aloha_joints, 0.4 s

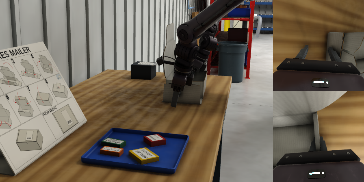R joints 68 33 -113 94 -38 -41 138, 485 -118 23, 43 1 -90, 3 -100 0, 10. L joints 62 58 -99 91 -37 -6 116, 479 252 33, 21 -28 -94, -3 -96 28, 70. Torso joints 840. Base. Camera 258 1650 400, 25 -94 -23, -97 -26 0
[1.083, 1.019, -1.735, 1.583, -0.654, -0.100, 2.023, 0.64, 1.194, 0.576, -1.975, 1.638, -0.664, -0.707, 2.404, 0.09, 0.840, 0.000, 0.000, 0.000]

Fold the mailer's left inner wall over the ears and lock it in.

[1.095, 0.941, -1.748, 1.593, -0.745, -0.299, 2.109, 0.64, 1.187, 0.572, -1.989, 1.633, -0.629, -0.720, 2.390, 0.08, 0.839, 0.000, 0.000, 0.000]
